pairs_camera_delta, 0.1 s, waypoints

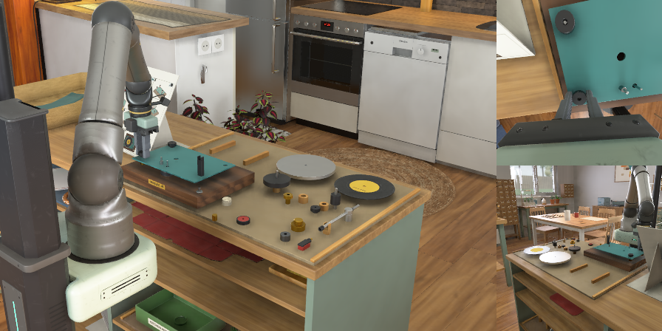R -319 -40 1908, -1 92 39, 70 28 -65, 26. Base. Camera 784, 1 -92 -38

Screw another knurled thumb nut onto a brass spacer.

position x=+0 y=+0 z=-1 rotation rx=-0.5 ry=+47.2 rz=+19.6 grip=-9 | base forward=+0 left=+0 turn_left=+0.0
